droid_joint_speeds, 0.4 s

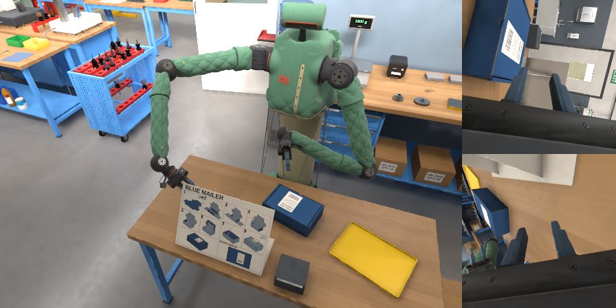R joints 99 38 -133 80 -13 52 153, 849 -205 115, -16 73 -67, 30 -61 -73, 38. L joints 12 32 -57 141 126 106 -33, 524 161 182, 85 47 -21, 26 -3 97, 36. Torso joints 751. Base. Camera 1587 525 1212, -63 -42 -65, -52 85 -4

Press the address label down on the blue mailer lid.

[0.28, -0.28, -0.12, 0.43, -0.34, -0.36, 0.03, 0.74, -0.08, -0.56, -0.04, 0.07, -0.45, 0.04, -0.57, 0.46, -0.003, 0.000, 0.000, 0.000]
